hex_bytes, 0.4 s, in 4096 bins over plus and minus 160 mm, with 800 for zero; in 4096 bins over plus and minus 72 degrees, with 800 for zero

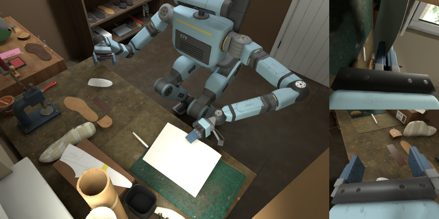R -344 821 1055, 32 23 -92, -88 -30 -37, 94. L 112 865 559, -78 21 -59, -17 -98 -12, 2. Camera 985, 0 76 65, 100 0 0

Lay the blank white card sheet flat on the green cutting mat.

800800800800800800000A7357588791A8077F9FEF
